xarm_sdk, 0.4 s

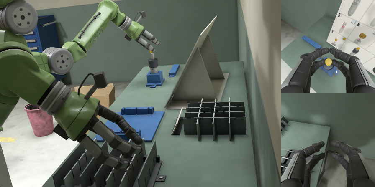R 599 -303 167, 69 16 -71, 23 -97 0, 17, tips 18 -16 146, 18 17 146, -18 17 146, -18 -17 146. L 441 622 171, 58 39 -71, 56 -83 0, 0, tips 18 11 145, 18 -5 145, -18 -14 146, -18 18 146. Base. Camera 798 -843 469, -27 91 -32, 96 25 -12
right.set_servo_cartesian([598.9, -303.2, 167.1, 179.8, -45.0, 13.4])
right.set_gripper_position(115)
right.move_thumb(18.4, -16.4, 146.2)
right.move_index(18.4, 16.7, 146.1)
right.move_middle(-18.4, 16.7, 146.1)
right.move_ring(-18.4, -16.7, 146.1)
left.set_servo_cartesian([441.0, 622.3, 171.3, -179.8, -44.8, 33.8])
left.set_gripper_position(0)
left.move_thumb(18.3, 10.6, 145.2)
left.move_index(18.4, -4.6, 144.7)
left.move_middle(-18.4, -14.0, 146.2)
left.move_ring(-18.4, 17.6, 145.9)
base.move(0.0, 0.0, 0.0)

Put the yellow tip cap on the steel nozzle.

right.set_servo_cartesian([599.2, -303.1, 166.9, 179.8, -45.0, 13.5])
right.set_gripper_position(117)
right.move_thumb(18.4, -16.6, 146.2)
right.move_index(18.4, 17.0, 146.2)
right.move_middle(-18.4, 17.0, 146.2)
right.move_ring(-18.4, -17.0, 146.2)
left.set_servo_cartesian([440.9, 621.5, 165.0, -179.8, -44.8, 33.8])
left.move_thumb(18.3, 2.7, 141.7)
left.move_index(18.4, 5.9, 139.2)
left.move_middle(-18.4, -0.5, 140.3)
left.move_ring(-18.4, 3.1, 140.4)
base.move(0.1, 0.0, 0.0)
